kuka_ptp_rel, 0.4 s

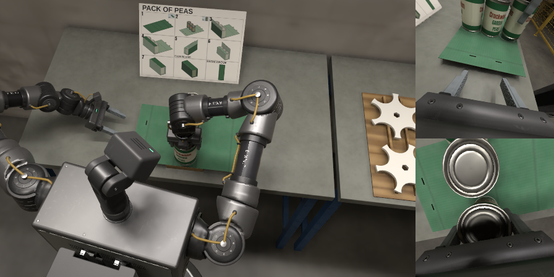R joints 109 5 -108 117 -69 0 11, 447 -41 977, 17 3 -98, 17 -99 0, 83. L joints 87 62 -117 109 -16 22 -121, 488 230 921, 14 -82 -56, -99 -17 0, 73. Torso joints 740. Base. Camera -238 -262 2227, 50 10 -86, 27 -96 4

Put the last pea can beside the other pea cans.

R: PTP_REL {A1 -1.99, A2 -0.28, A3 -1.28, A4 -2.06, A5 0.54, A6 -1.61, A7 -1.99}
R: GRIP(102.6)
